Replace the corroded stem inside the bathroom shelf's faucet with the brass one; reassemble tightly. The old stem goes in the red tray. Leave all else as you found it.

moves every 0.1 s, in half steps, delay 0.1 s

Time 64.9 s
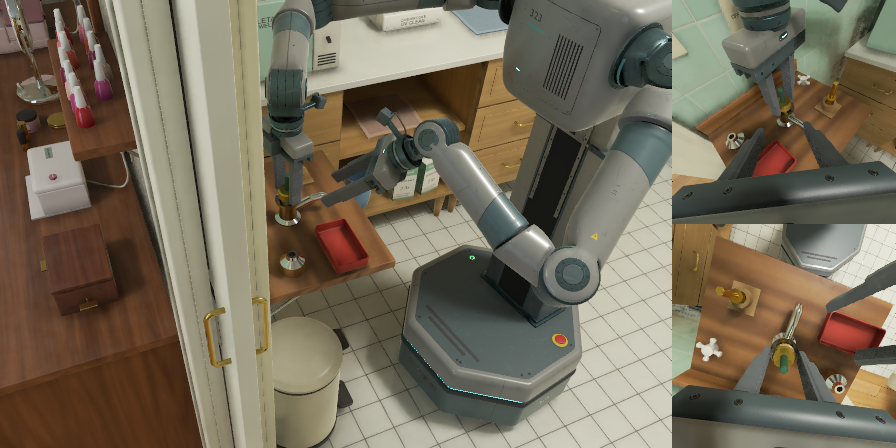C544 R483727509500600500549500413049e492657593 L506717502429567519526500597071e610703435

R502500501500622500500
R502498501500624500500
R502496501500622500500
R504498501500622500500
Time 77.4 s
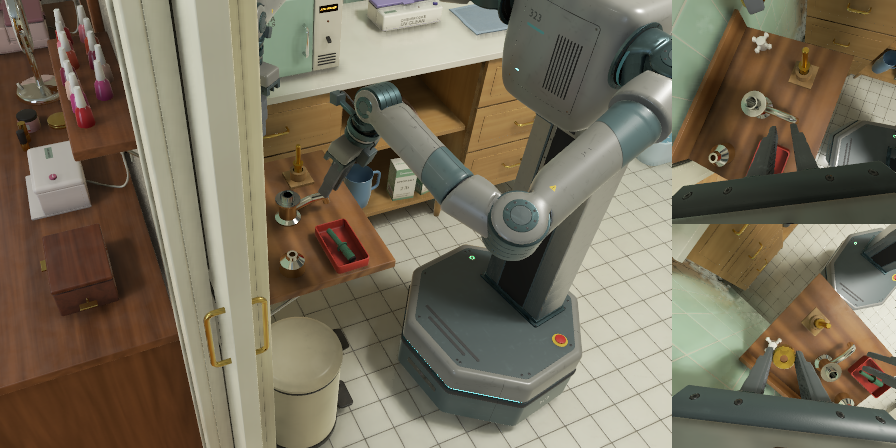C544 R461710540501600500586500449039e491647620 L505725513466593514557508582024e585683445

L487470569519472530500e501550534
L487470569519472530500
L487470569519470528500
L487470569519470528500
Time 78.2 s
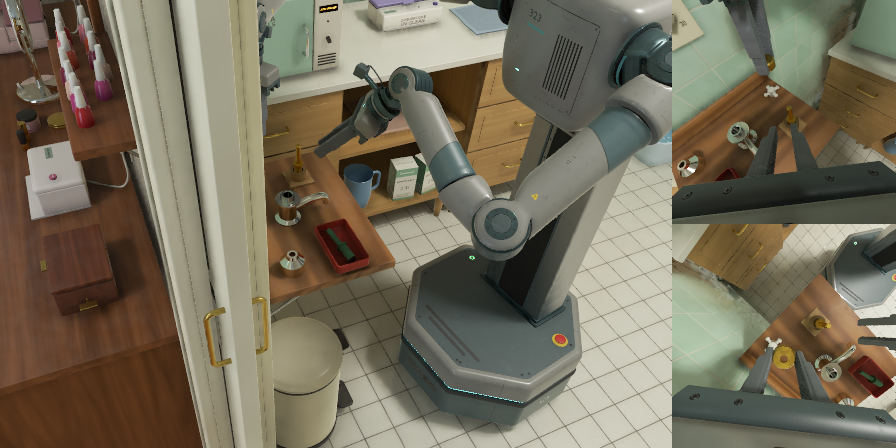C544 R461710540501600500586500449039e491647620 L499716536433573515524502597024e585699459

L500492515504494507500
hold
hold
hold
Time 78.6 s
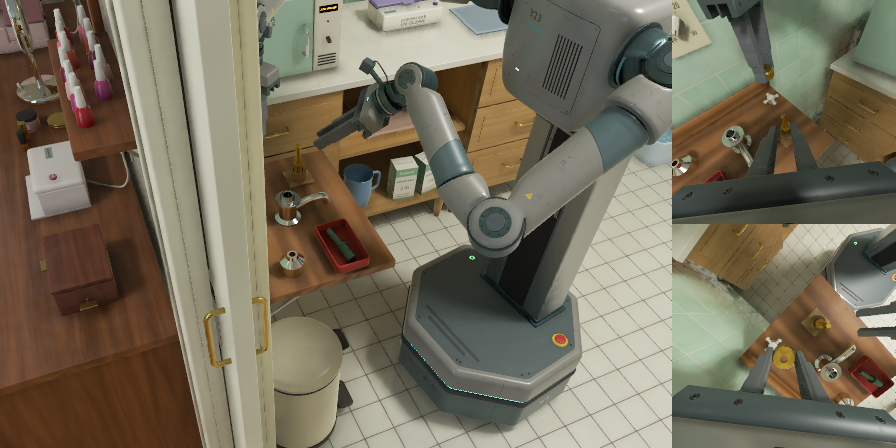C544 R461710540501600500586500449039e491647620 L499714540428568513518500598024e584701463

L491508502500500500520
L478520504
L461536508
L452546510
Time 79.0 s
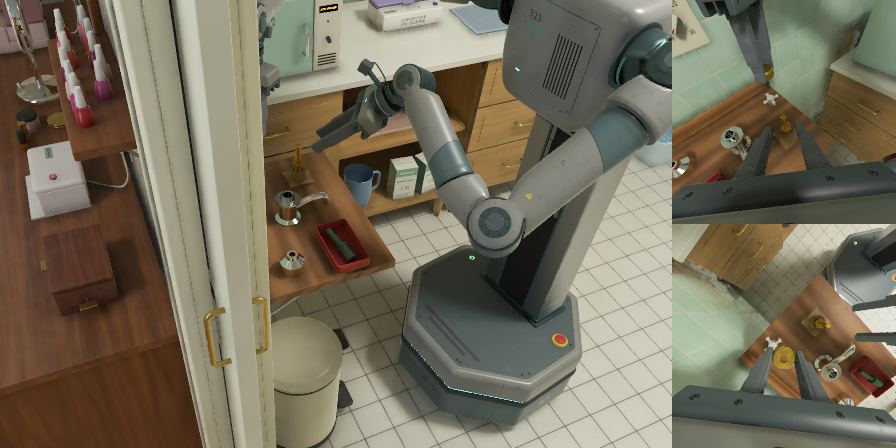C544 R461710540501600500586500449039e491647620 L497715540428568513518500598044e584702463

L448548508
L452546510
L459540507
L467532507
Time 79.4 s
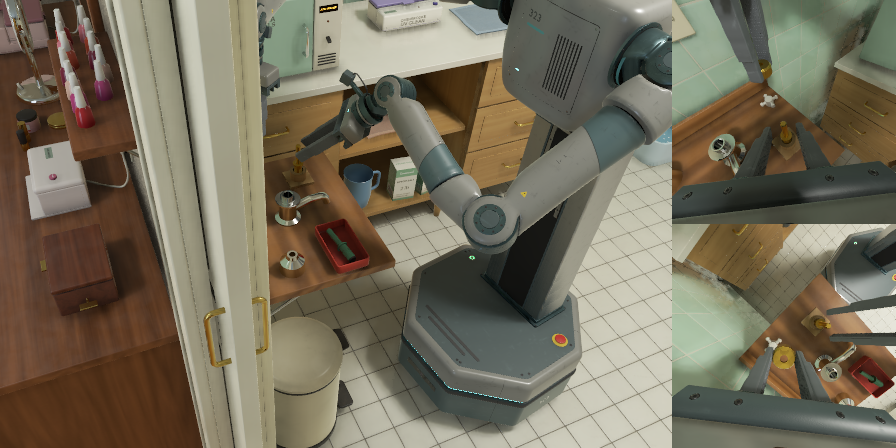C544 R461710540501600500586500449039e491647620 L488724542428568513518500598044e583704467

L481518503
L492508500
hold
L502498499
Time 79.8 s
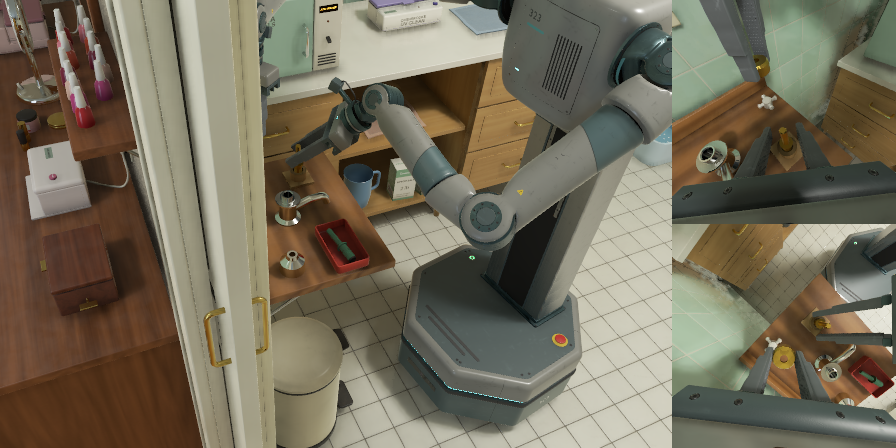C544 R461710540501600500586500449039e491647620 L483728543428568513518500598044e583704470

hold
L502496501500500500460
L502498501500500500460
L502498499500500500461
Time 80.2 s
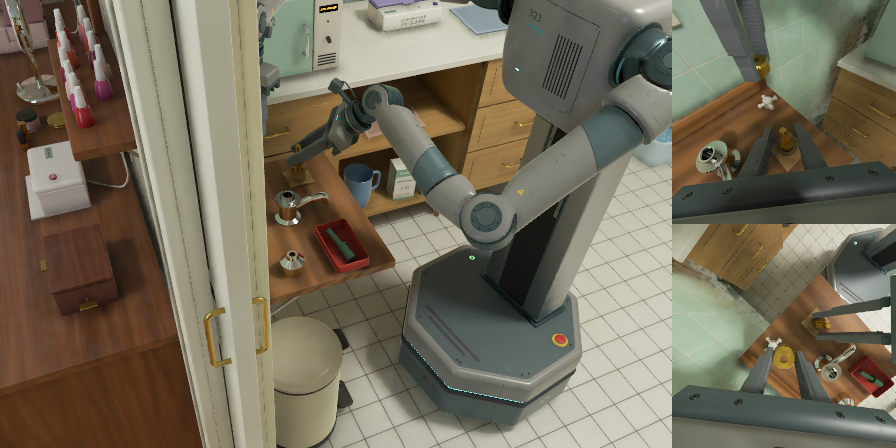C544 R461710540501600500586500449039e491647620 L483728543428568513518500598023e583705470

hold
L502494499
L502476499
L502450499
L503422497
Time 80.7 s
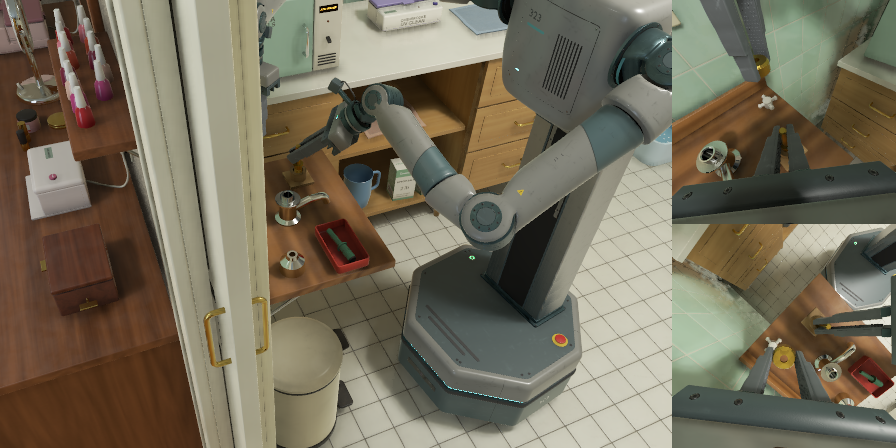C544 R461710540501600500586500449039e491647620 L483728543428568513518500598011e583704470

L503406488
L499410458499494502500
L494424424499488502500
L489442391499482502500
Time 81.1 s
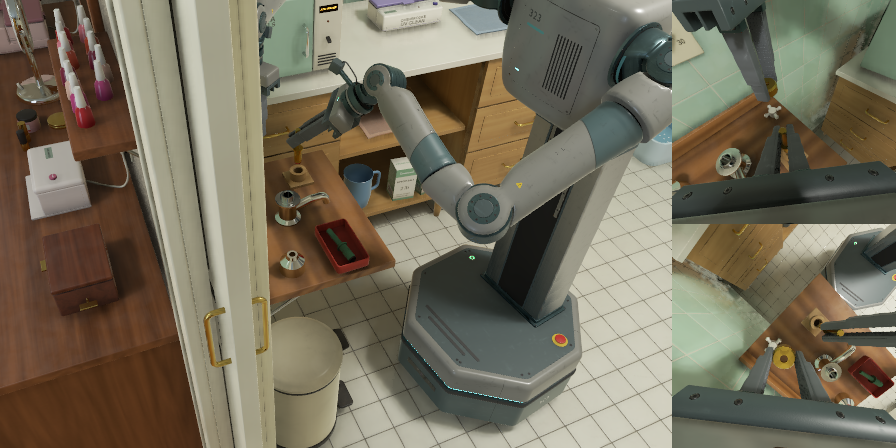C544 R461710540501600500586500449039e491647620 L483714541428568513518500598011e579697468

L486456376500480500500
L486464372500480500500
L488478378500482500500
L492504409500486500500
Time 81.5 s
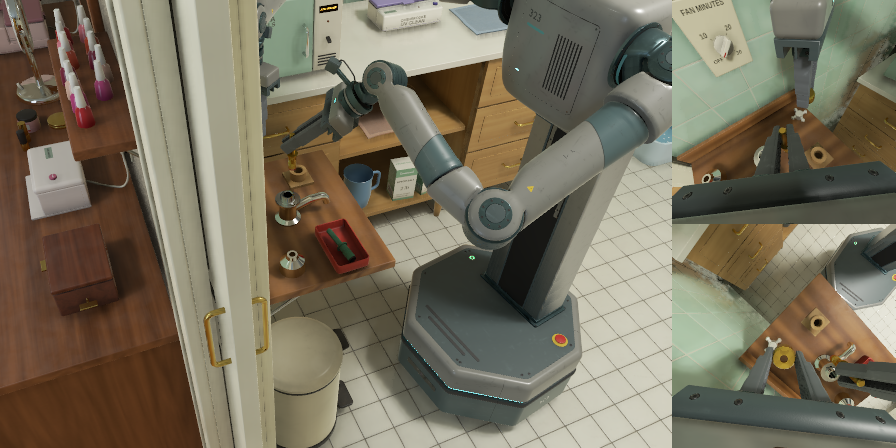C544 R461710540501600500586500449039e491647620 L480706521427568505507500600011e581692458

L497524443500490500500
L501528475
hold
hold
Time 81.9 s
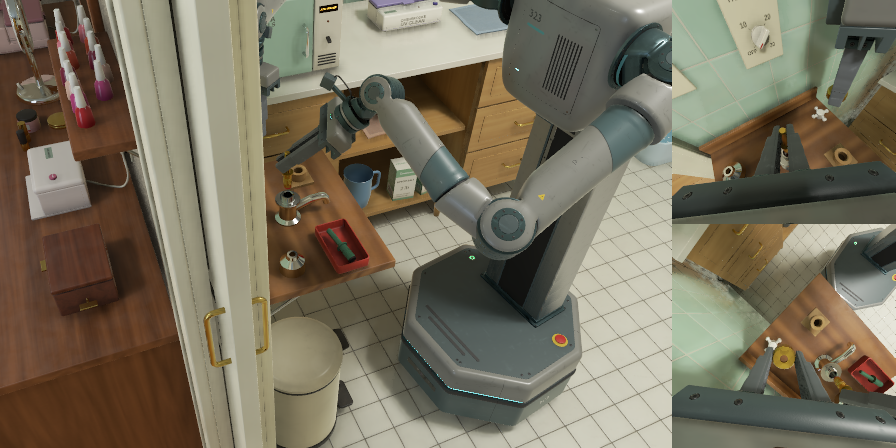C544 R461710540501600500586500449039e491647620 L479708509427568500500500600011e585693453

hold
hold
L504512499
L504526499501500502500
L502540499
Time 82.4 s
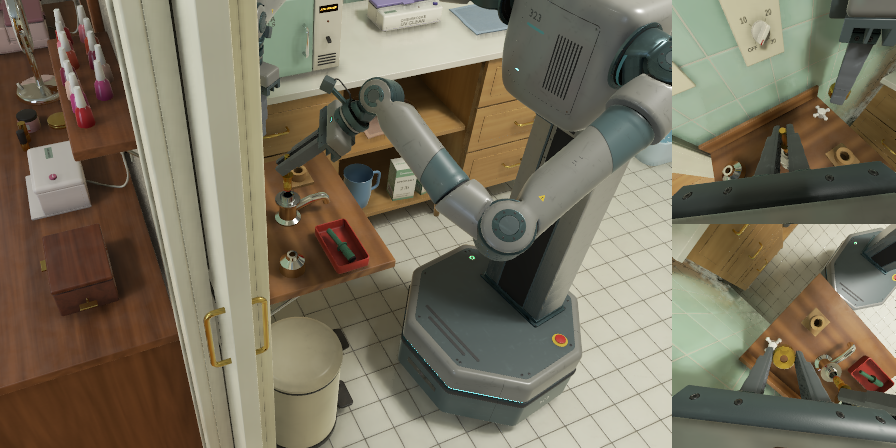C544 R461710540501600500586500449039e491647620 L479709509427568500500500600011e585694453

L502542499
L502544501
L502544499
L502536501
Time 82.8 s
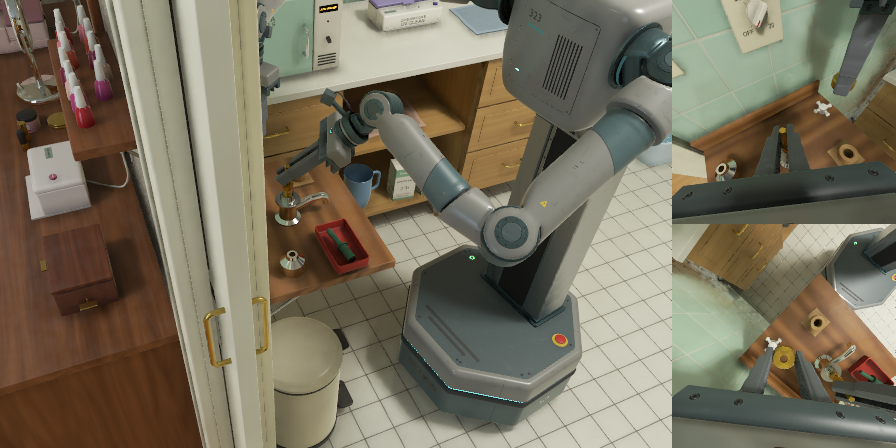C544 R461710540501600500586500449039e491647620 L479717509426568500500500600011e588698454

L504526501
L504514499
hold
hold
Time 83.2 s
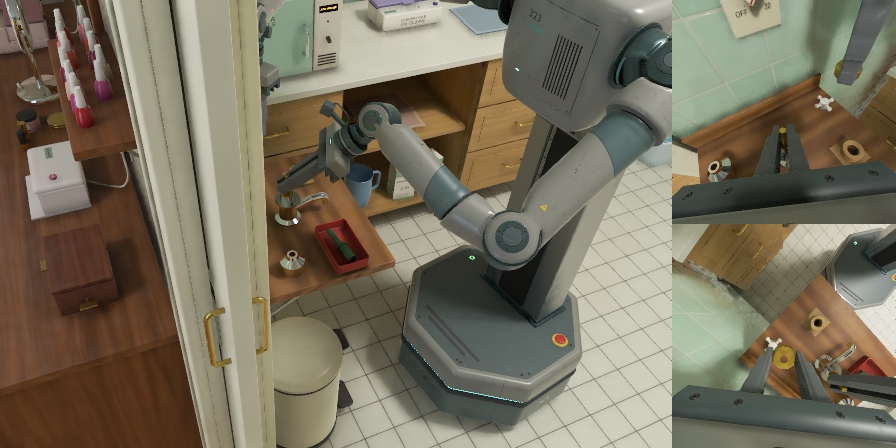C544 R461710540501600500586500449039e491647620 L479722509426567500500500600011e589701454

L502500499500500500540
L502502499500500500540
L502502501500500500540
L502498501500500500535
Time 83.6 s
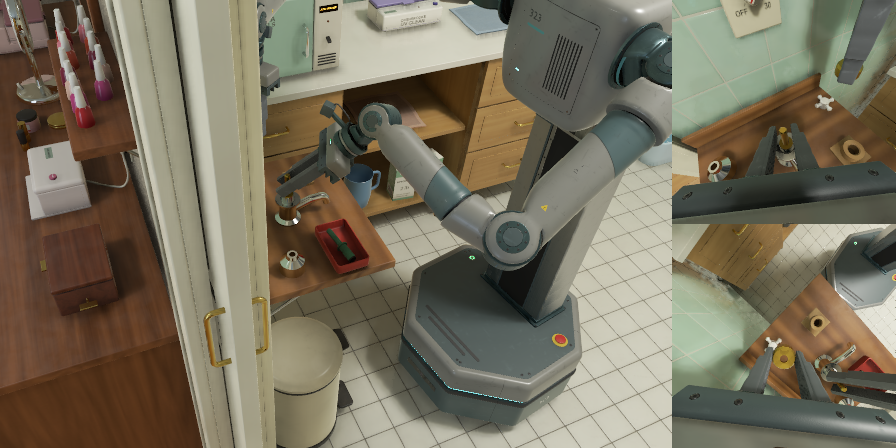C544 R461710540501600500586500449039e491647620 L479723509426567500500500600041e590701454

hold
hold
hold
hold
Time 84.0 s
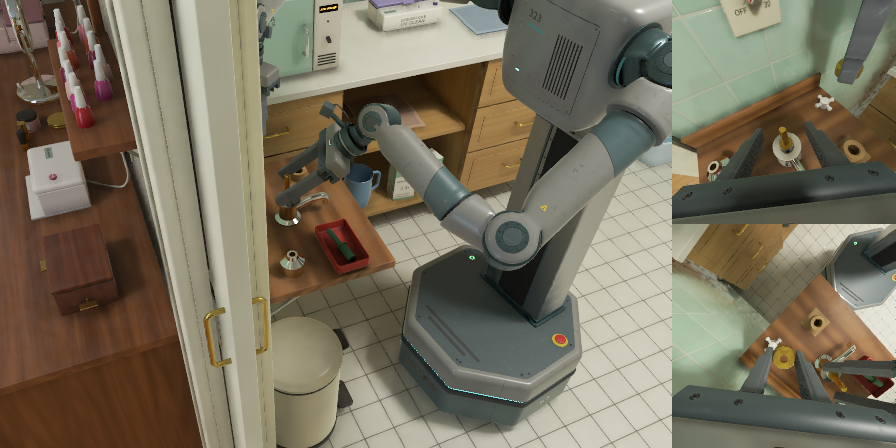C544 R461710540501600500586500449039e491647620 L479723509426568500500500600076e590701454

R505496497 L506494500
R515494481499496502500 L522482496
R529490462499494502500 L541468486500498500500e511488474
R547484434499490502500 L556464453500492500500
R561478415500488500500 L565472416500484500500
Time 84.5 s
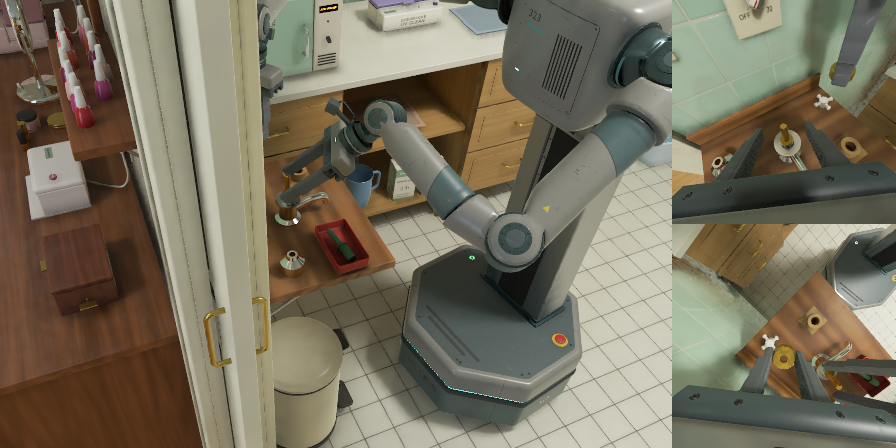C544 R464709536500600500587500451039e491646618 L482720508426568500500500600076e590701453

R571476401500484500500 L563488385500478500500
R574476396500484500500 L558506373500476500500
R573482400500484500500 L549530375500474500500
R567492407500484500500 L542554385500474500500
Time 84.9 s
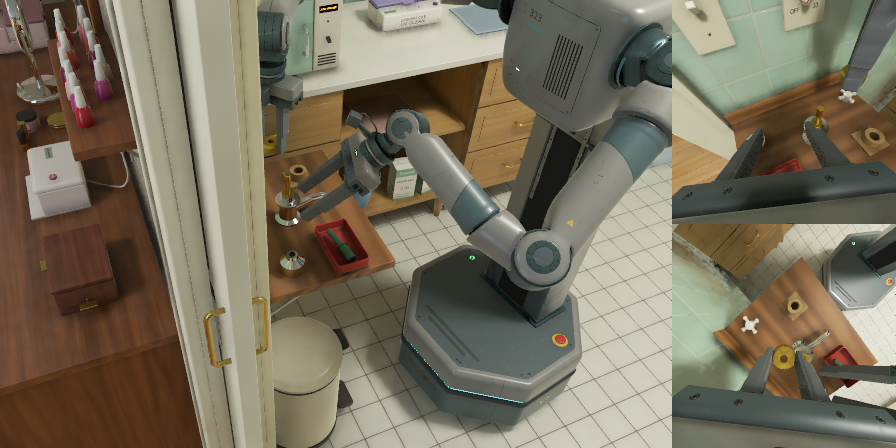C544 R475706520500600500591500459039e490645605 L492718489427567491488500599076e600701443

R550514433 L532566413500478500500
R532530459 L521562439500482500500
R514530485498498499500 L510540470
L505520489
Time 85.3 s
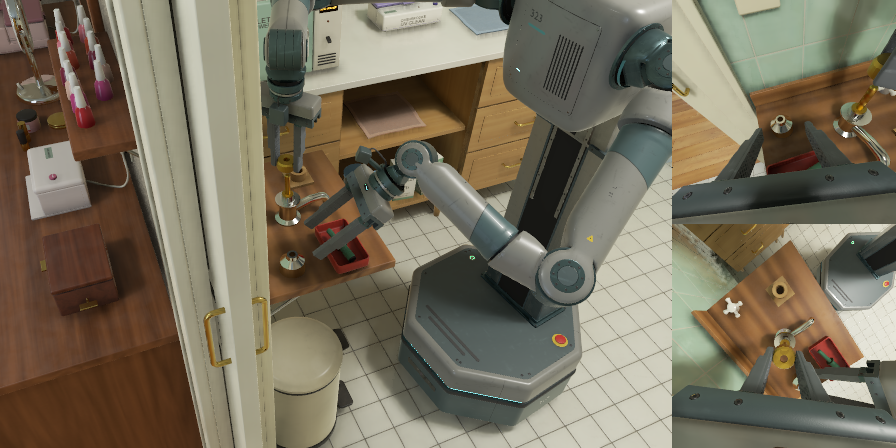C544 R483708509500600501593500464039e491646594 L497729474428568482475499597076e610706438

R502504501
hold
hold
hold
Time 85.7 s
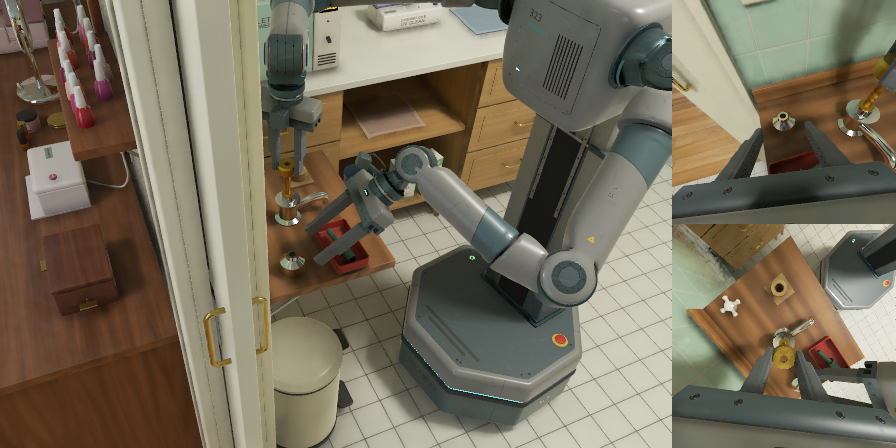C544 R483710508500600500594500465039e491647593 L498730474429568481474499597076e612708438

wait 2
L501498502
hold
R504498501501500502500
hold
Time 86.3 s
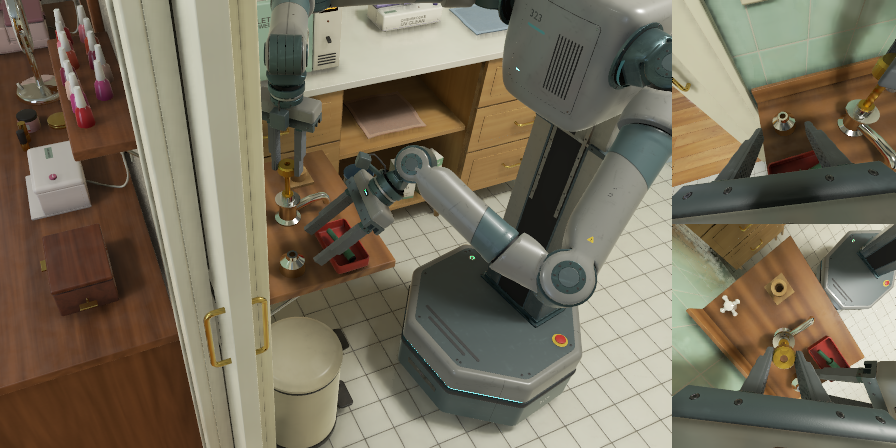C544 R483710508500600500594500465039e491647593 L497730474429568481474499597076e612708438

hold
R502496501
R502506501500498500500
R499524502499494498500
R501544502499492498500
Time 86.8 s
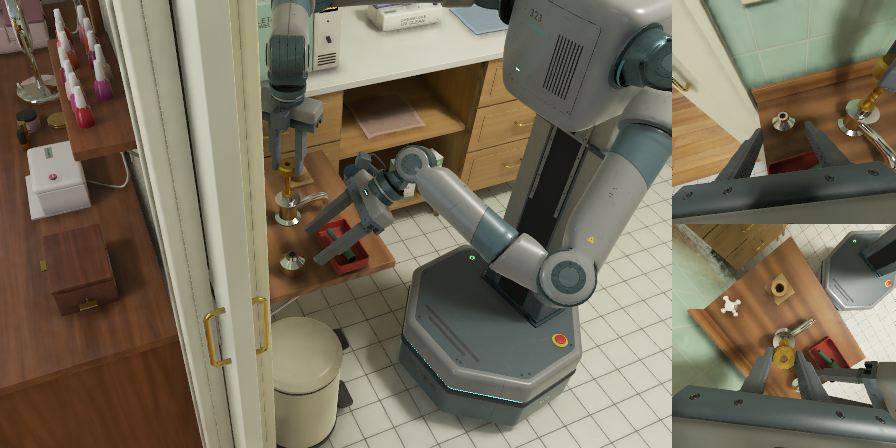C544 R483710508499600500594501465039e491647593 L498730474429568481474499597076e612708438

R499556502498492499500
R502562501500492500500
R502564501500492500500
R504556501500490500500
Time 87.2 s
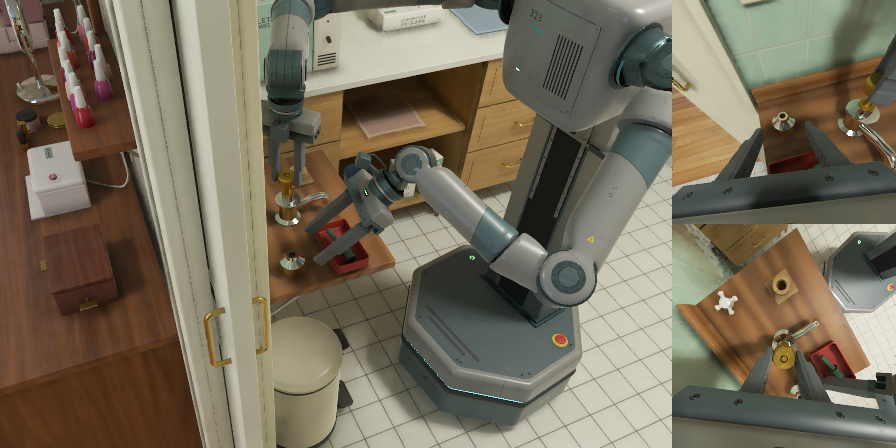C544 R483719509500600500595500469039e491652594 L497730474429568481474499597076e612708438

R502542501499490502500
R504524501499502502500
R502510501500526500500
R502502501500560500500
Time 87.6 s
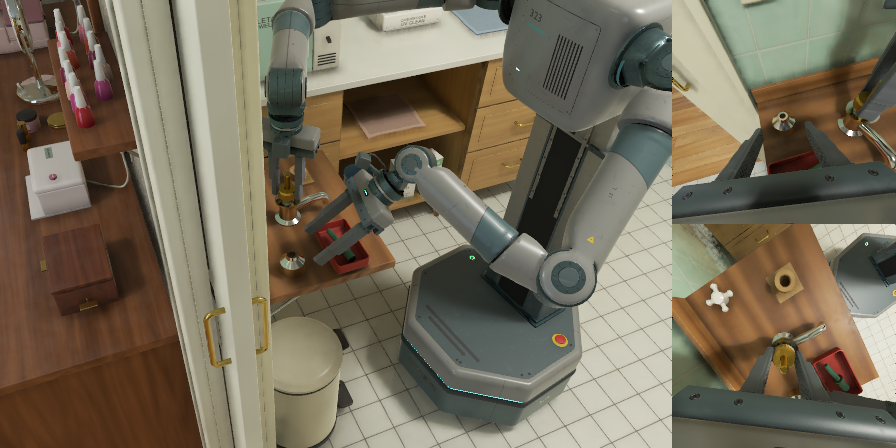C544 R483727509500600500596500474040e492657593 L497730474429568481474499597076e612708438

R502498501501596498500
R502498501500622500500
R502498501500634500500
R502498501500638500500
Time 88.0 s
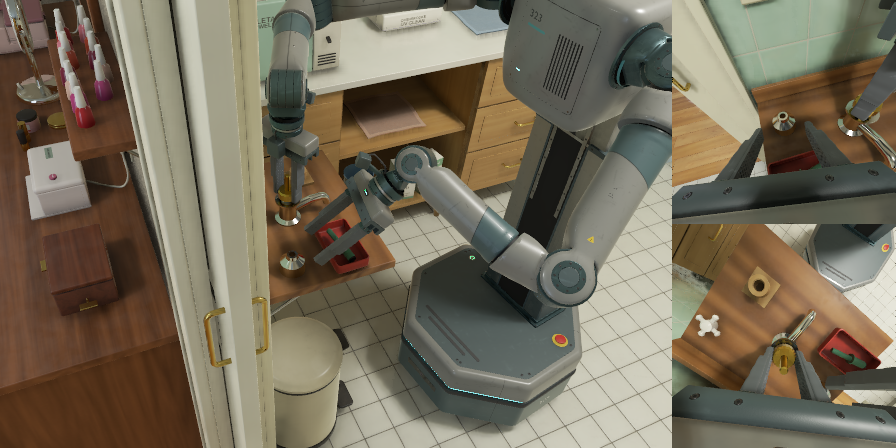C544 R483728509500600500574500433039e492658593 L498730474429568481474499597076e612708438

R502498501500640500500e502506494
R502498501500640500500
R502498501500640500500
R502498501500640500500 L502498501
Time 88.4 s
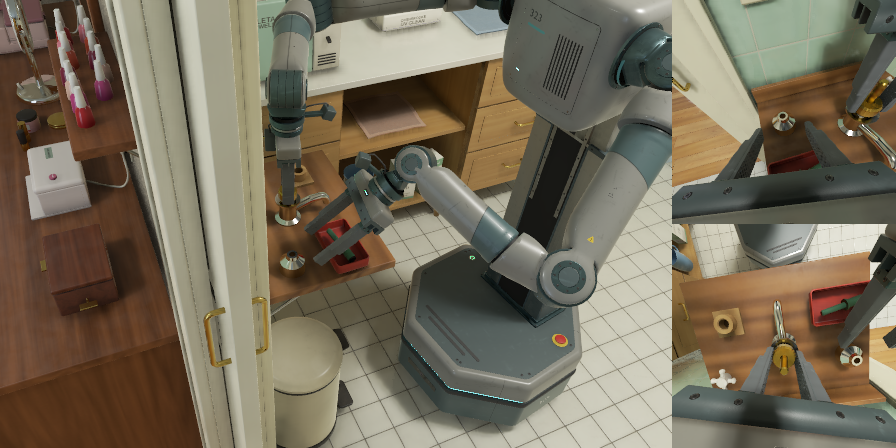C544 R483728509500600500501500400039e492659593 L497730474429568481474499597076e612708438

R502498501500640500500
R502498501500640500500
R502498501500638500500
R502498501500638500500
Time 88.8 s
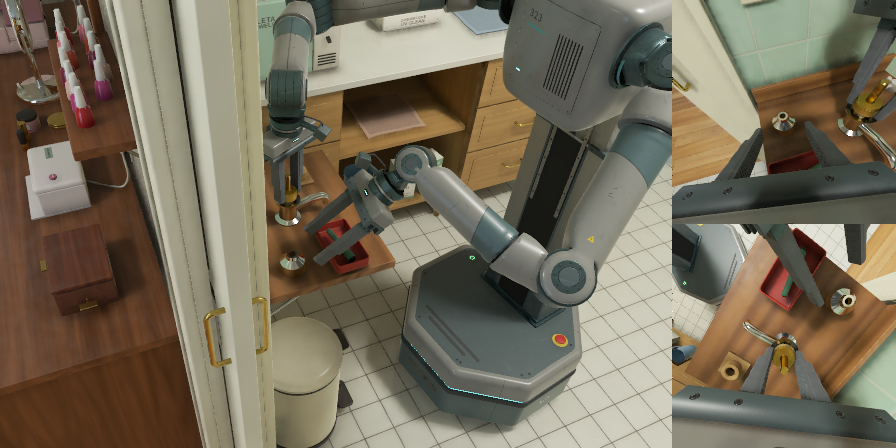C544 R483728509500600500427500431039e492661593 L497730474429568481474499597076e612708438

R502498501500640500500
R502498501500640500500
R502498501500640500500
R502498501500640500500
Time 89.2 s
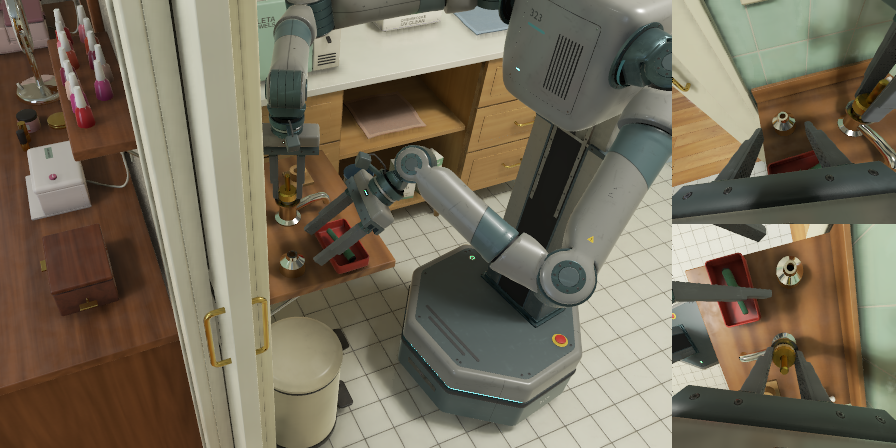C544 R483728509500600500400500506039e493663593 L497730474429568481474499597076e612708438

R502498501500640500500
R502498501500640500500
R502498501500640500500
R502498501500640500500
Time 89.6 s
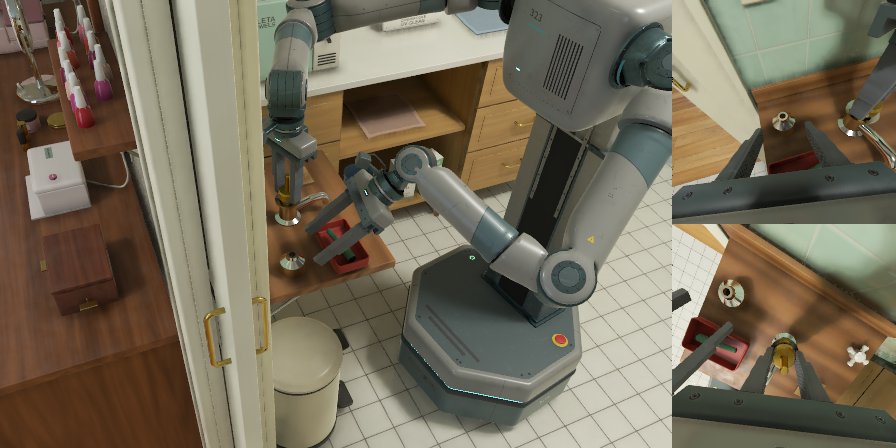C544 R483728509500600500437500577039e493666593 L497730474429568481474499597076e612708438

R502498501500640500500
R502498501500640500500
R502498501500640500500e504512495
R502498501500640500500
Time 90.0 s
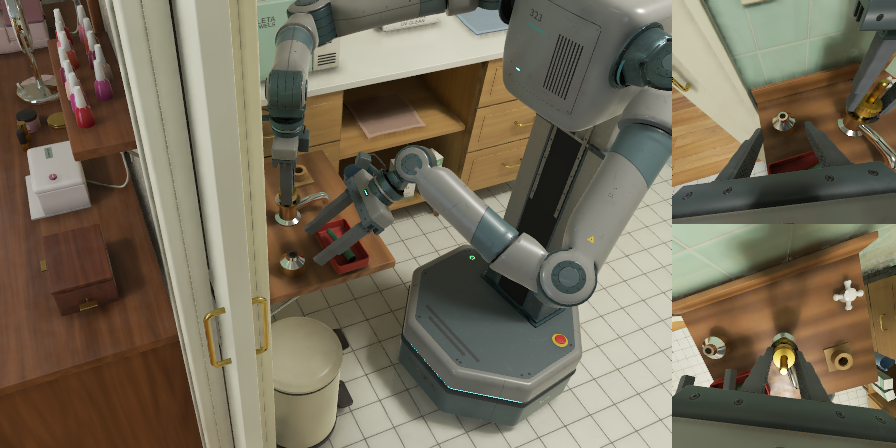C544 R483728509500600500514500599039e494669593 L497730474429568481474499597076e612708438

R502498501500640500500
R502498501500628500500
R502498501500606500500
R502498501500572500500
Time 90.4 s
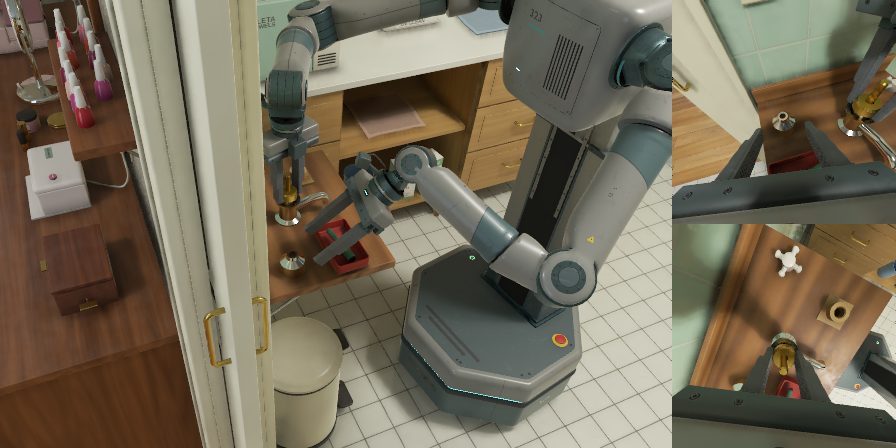C544 R483728509500600500582500558039e494671592 L497730474429568481474499597076e612708438

R502498501500540500500
hold
hold
hold
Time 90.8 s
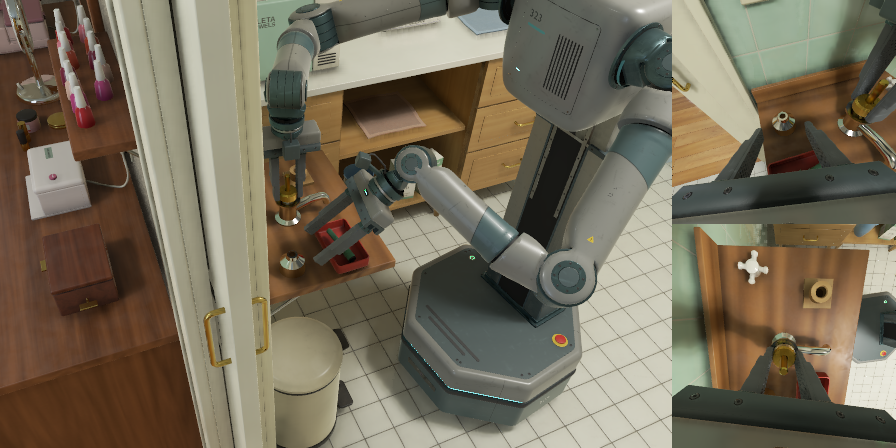C544 R483728509500600500596500529039e495672592 L497730474429568481474499597076e612708438

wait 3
R499500502
hold
hold
R499500502500480500510
R499500502500456500500
R499500502500420500500
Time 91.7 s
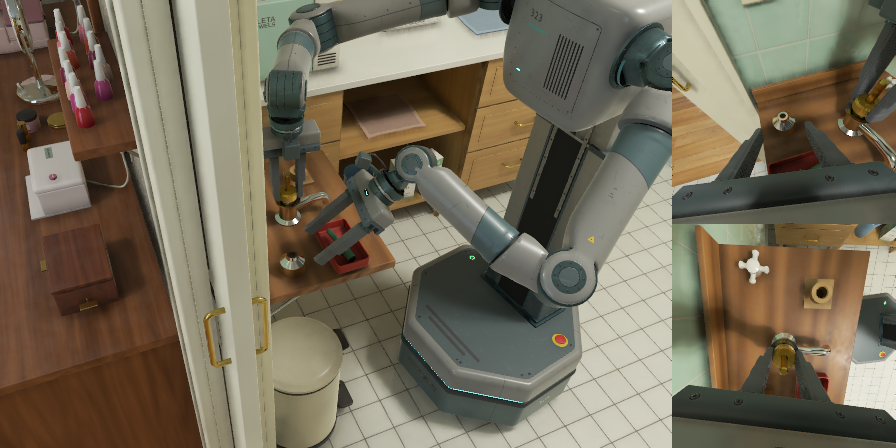C544 R483728509500600500594500533039e495672592 L498730474429568481474499597076e612708438

R499500502500390500500
R499500502500370500500
R499500502500360500500
R502498501498360499500
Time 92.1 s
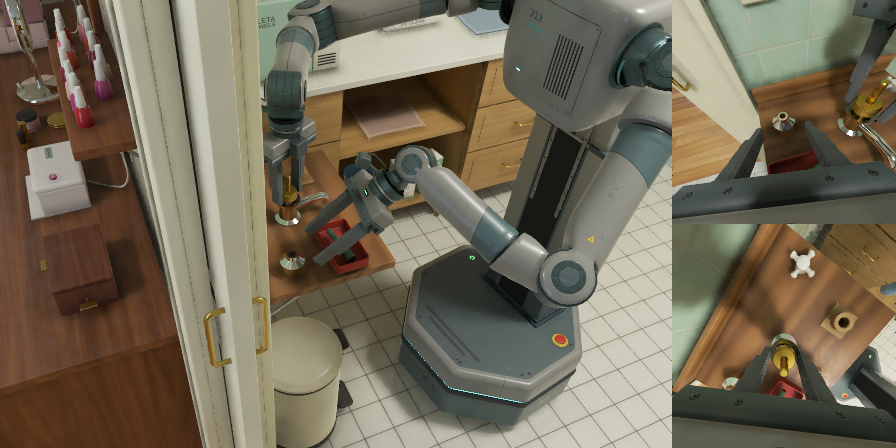C544 R483728509500600500557499582049e494670592 L497730474429568481474499597076e612708438

R504496499498360499500
R504496501498360501500
R502496501499360502500
R502498501499360502500
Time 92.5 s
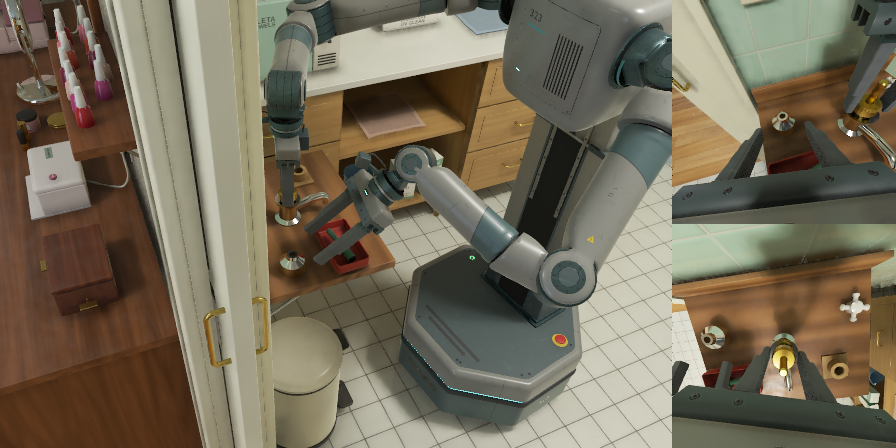C544 R483728509500600500477500597049e493667593 L497730474429568481474499597076e612708438

R502496501500362500500
R502496501500362500500
R502496501500362500500
R504498501500360500500
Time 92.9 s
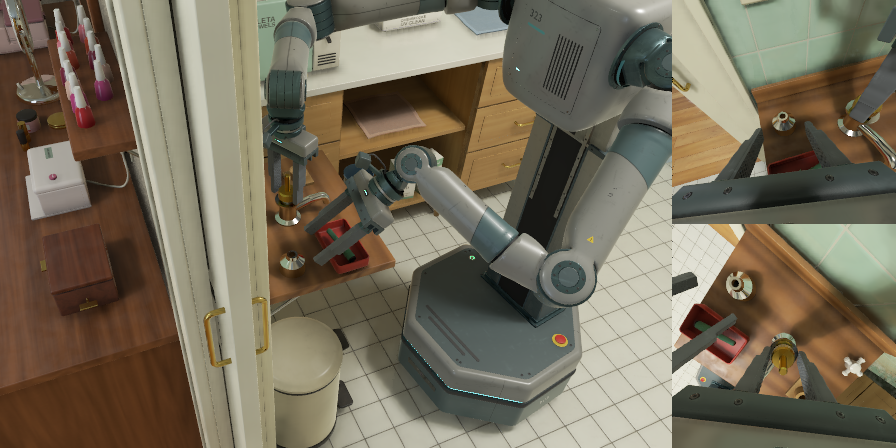C544 R483728509500600500413500550049e493664593 L497730474429568481474499597076e612708438

R504498501500360500500
R502498501500360500500
R502498501500362500500
R502498501500362500500
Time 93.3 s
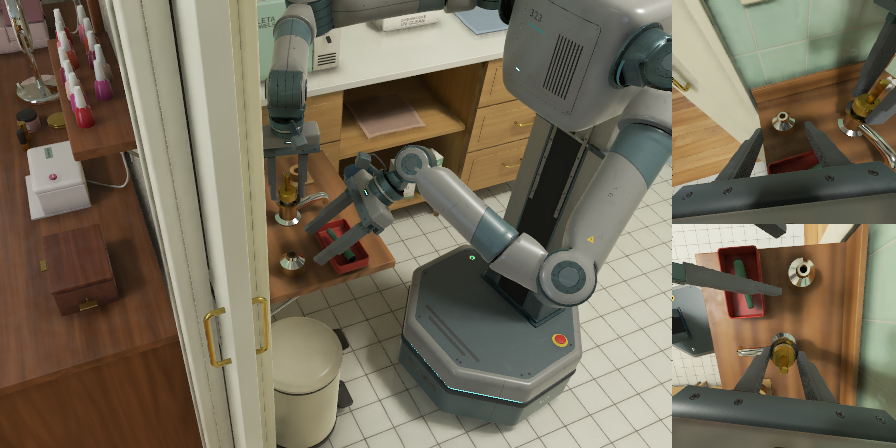C544 R483728509500600500405500470049e492662593 L497730474429568481474499597076e612708438

R502496501500360500500
R502496501500360500500
R502498501500360500500
R502498501500362500500
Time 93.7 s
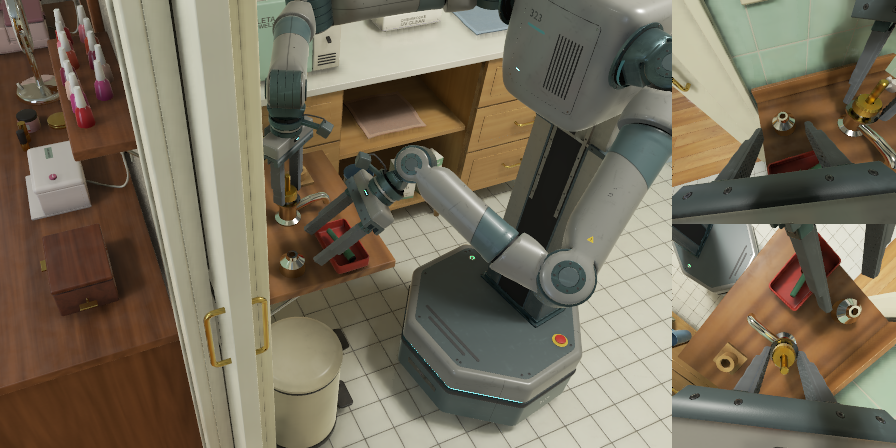C544 R483728509500600500457500410049e492660593 L497730474429568481474499597076e612708438

R502498501500362500500
R502498501500360500500
R504498501500360500500
R504496501500360500500
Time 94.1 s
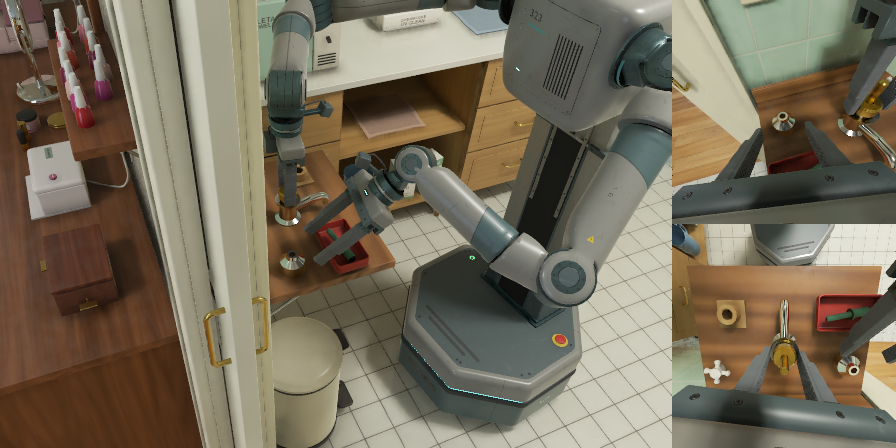C544 R483728509500600500537500407049e492658593 L497730474429568481474499597076e612708438

R502496501500364500500
R502496501500384500500
R502498501500408500500
R502498501500444500500
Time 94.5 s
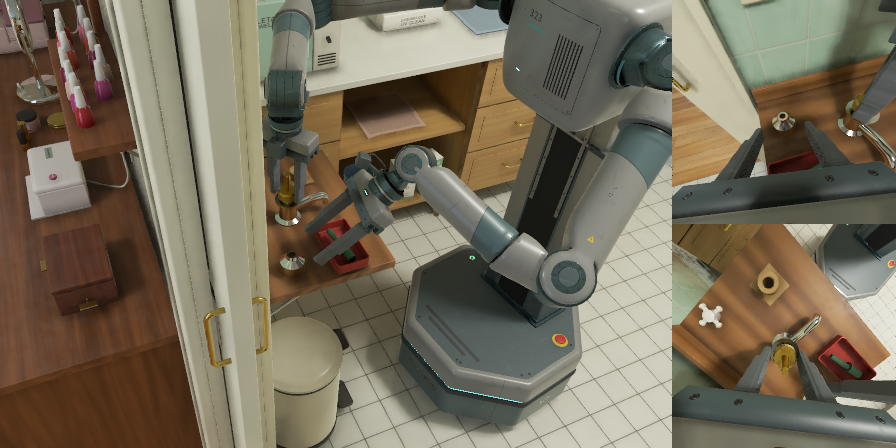C544 R483728509500600500591500457049e492657594 L497730474429568481474499597076e612708438

hold
hold
hold
hold
R504498499499516502460
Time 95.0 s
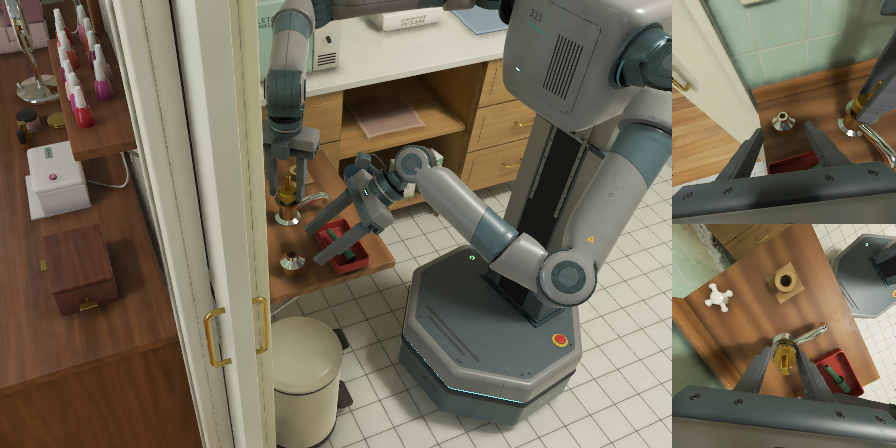C544 R483728509501600500597500474049e492657593 L497730474429568481474499597076e612708438

R504498499499538502460
R504498499499572502460
R502498499500602500490
R502498499500622500490
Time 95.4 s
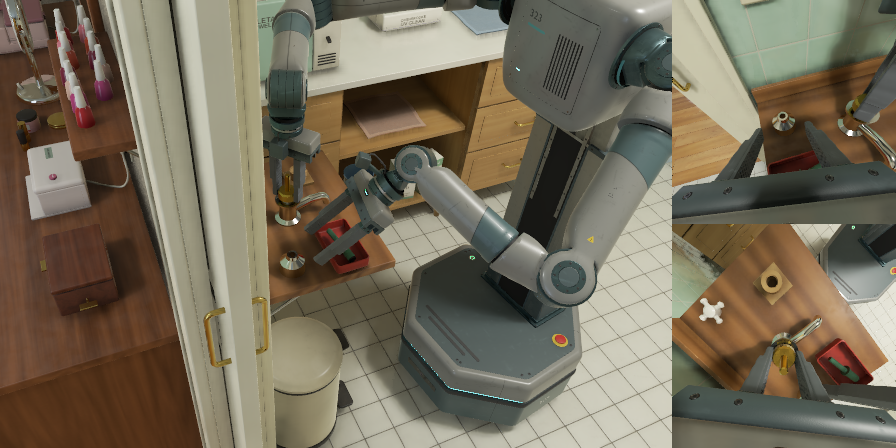C544 R483728509500600500587500450040e492657593 L497730474429568481474499597076e612708438

R502498499499630502490
R502498499499632502500
R502498501499632502500
R502498501500632500500
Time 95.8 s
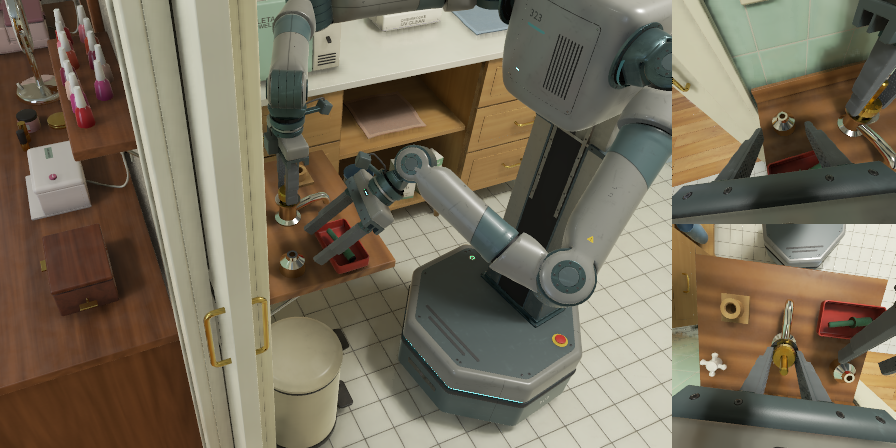C544 R483728509500600500529500404040e492659593 L497730474429568481474499597076e612708438

R502498501498632499500
R502498499498632499500e501506496
R502498499498632499500
R502498499500632500500
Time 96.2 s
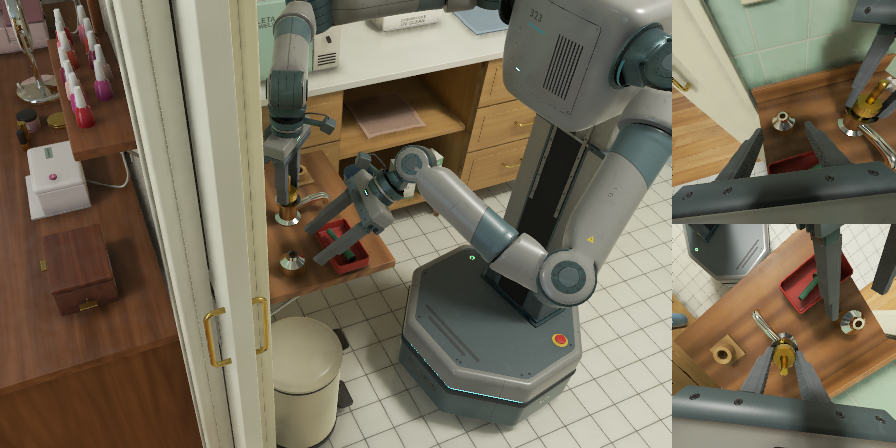C544 R483728509500600500453500412040e492660593 L497730474429568481474499597076e612708438

R502498499500632500500
R502498499499630502500
R502498499498630501500
R502498499498632501500
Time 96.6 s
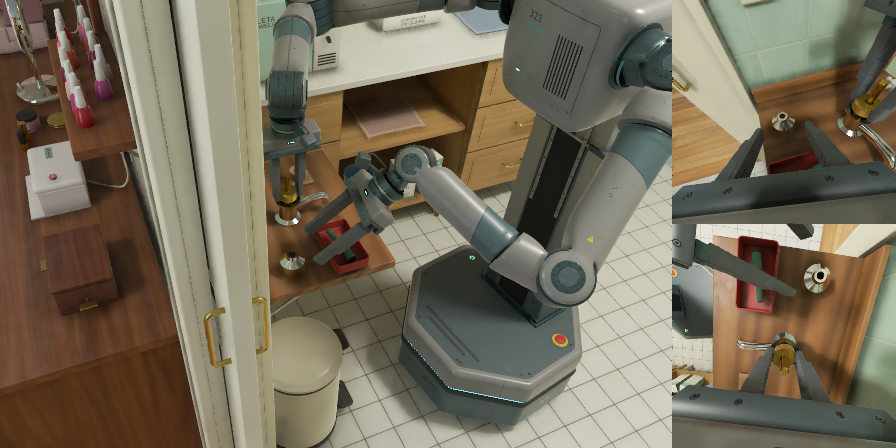C544 R483728509500600500405500470040e492661593 L497730474429568481474499597076e612708438

R502498499498632501500
R502498501498632499500
R502498501500632500500
R502498501500632500500
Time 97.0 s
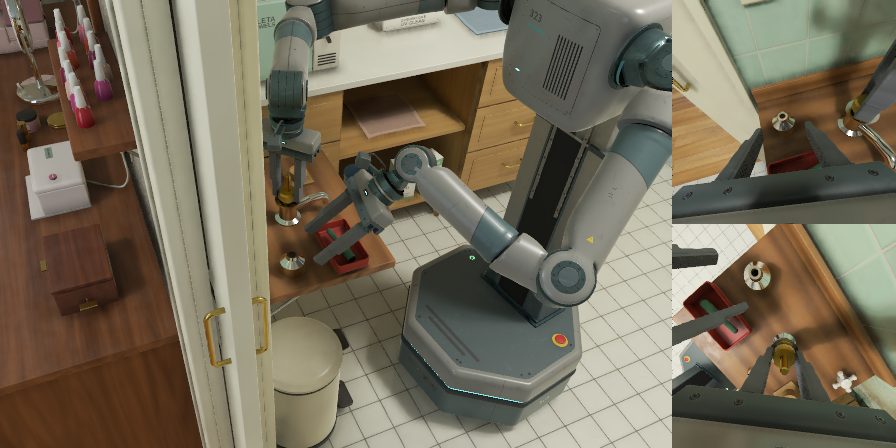C544 R483728509500600500411500545039e493664593 L497730474429568481474499597076e612708438

R502498501500632500500
R502498499500632500500
R502498499500632500500
R504498499500632500500
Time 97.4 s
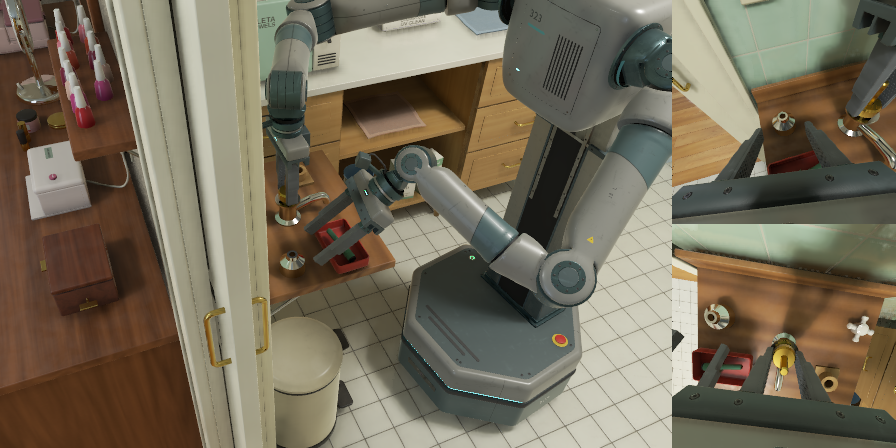C544 R483728509500600500468500595039e493666593 L497730474429568481474499597076e612708438

R504498499499632502500
R504498499499630502500
R504498499498630499500
R504498499498632499500
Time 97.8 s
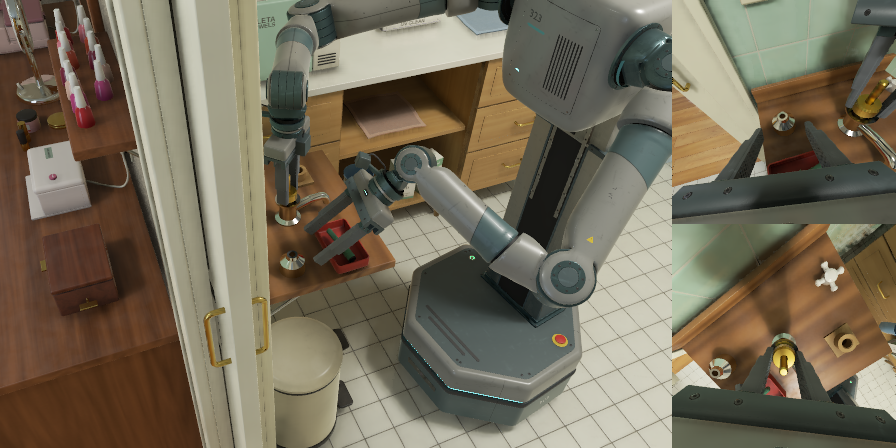C544 R483728509499600500544500590039e494669593 L497730474429568481474499597076e612708438

R502498499498628499500
R502498499500612500500
R502498499500588500500
R502498499500556500500
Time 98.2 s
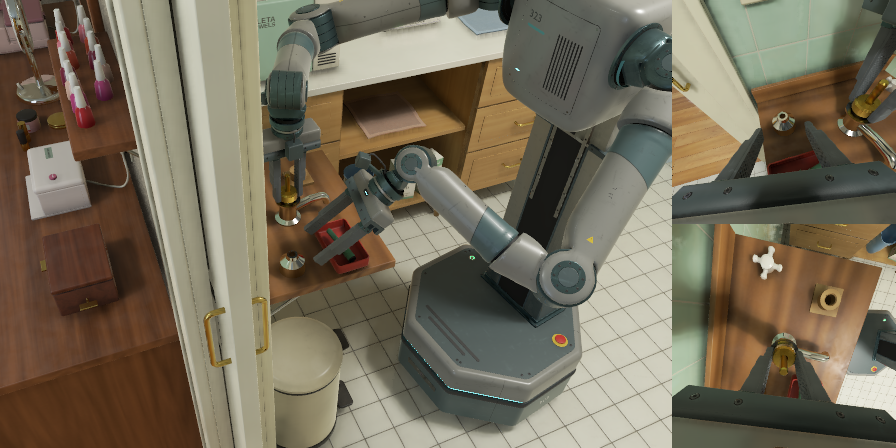C544 R483728509500600500592500539039e495672592 L497730474429568481474499597076e612708438

hold
hold
hold
hold
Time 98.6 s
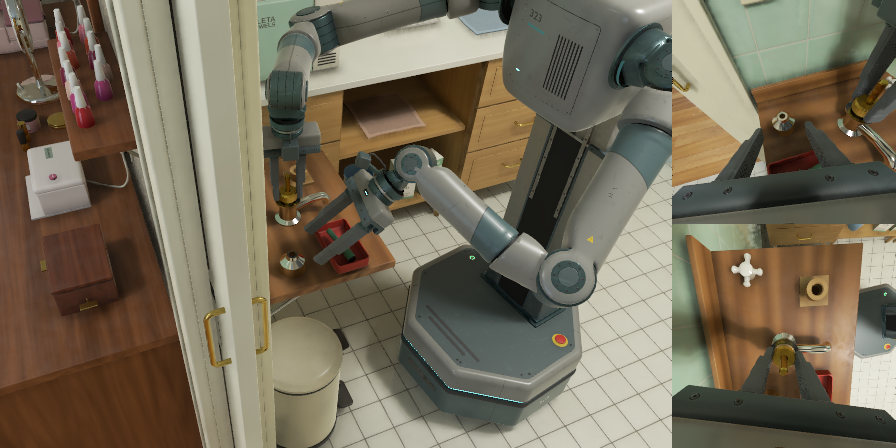C544 R483728509500600500598500522039e495674592 L497730474429568481474499597076e612708438

R502498501500480500510
R502498501500456500500
R502498501500418500500
R502498501500388500500
R502498501500368500500
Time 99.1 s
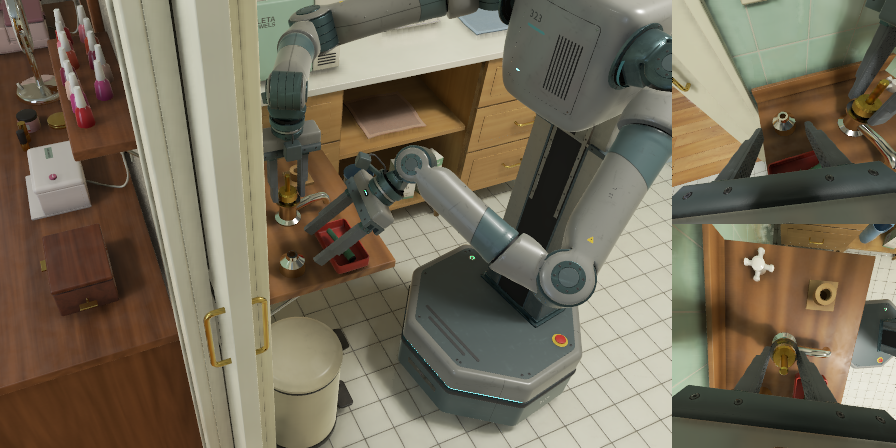C544 R483728508500600500591500542049e495673592 L497730474429568481474499597076e612708438

R504498501500360500500
R502498501500360500500
R502498501499358502500
R502498501500360500500
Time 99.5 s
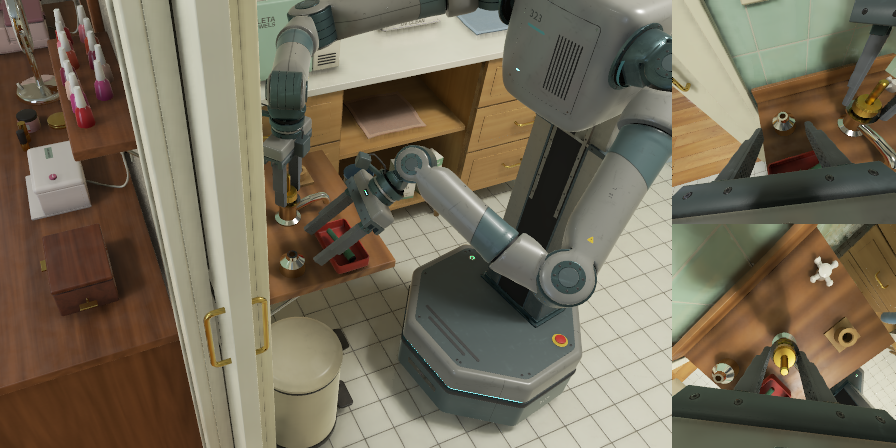C544 R483728508500600500534500594049e494669592 L497730474429568481474499597076e612708438

R504496501500358500500
R502496501500360500500
R502498501500358500500
R502498501500360500500
